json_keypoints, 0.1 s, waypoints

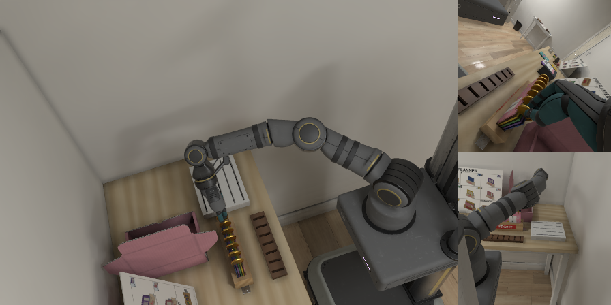R 522 -147 950, 0 4 -100, -3 100 4, 0, tips 14 33 103, 18 44 105, 5 44 104. Base. Camera 545 518 2195, -7 -57 -82, -95 29 -12
{"arm": {"points": [521.9, -151.5, 1069.5, 522.4, -157.1, 949.2, 521.8, -137.1, 949.9], "thumb": [14.0, 32.8, 103.5], "index": [17.6, 43.9, 104.9], "middle": [4.9, 43.8, 104.4]}, "base": [0.0, 0.0, 0.000]}

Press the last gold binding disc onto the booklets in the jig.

{"arm": {"points": [521.3, -152.4, 1074.4, 522.0, -157.9, 954.1, 521.3, -137.7, 954.8], "thumb": [18.1, 66.0, 82.8], "index": [15.8, 21.0, 91.1], "middle": [4.1, 32.0, 97.4]}, "base": [-0.6, 0.8, 0.000]}
